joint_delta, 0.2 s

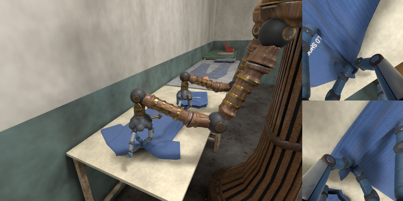R joints 46 16 -71 107 17 -110 39, 563 -120 854, 1 2 -100, 99 -15 1, 0, tips 0 -12 176, 129 0 171, 0 7 173, -116 0 177. L joints 32 22 -14 95 7 -115 -21, 636 456 908, 1 -2 -100, -100 7 -1, 0, tips 0 10 175, 115 0 177, 0 -9 173, -116 0 177. Torso joints 472. Base. Camera 218 1127 1492, 42 -82 -39, -90 -44 -6

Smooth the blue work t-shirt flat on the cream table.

R482521516507525489509500t500519487i500500500m500477483r500500500 L529506467502521500512501t500483488i500500500m500525481r500500500 T499
